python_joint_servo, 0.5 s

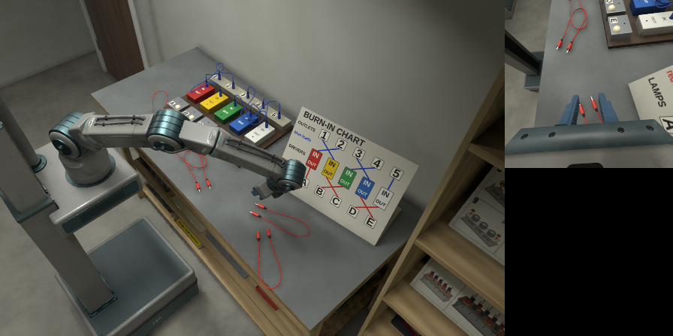R joints 65 64 19 55 3 91 36, 428 -444 116, -1 58 -82, 100 1 0, 34. Torso joints 539. Base. Camera -138 -1042 1164, 44 49 -75, 74 -67 -1
arm.servo_j([1.141, 1.115, 0.326, 0.966, 0.061, 1.590, 0.627])
arm.gripper.move(0.034)
torso.move(0.539)
base.move(0.000, 0.000, 0.000)

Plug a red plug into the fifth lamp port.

arm.servo_j([1.215, 1.358, 0.322, 0.711, 0.158, 1.734, 0.659])
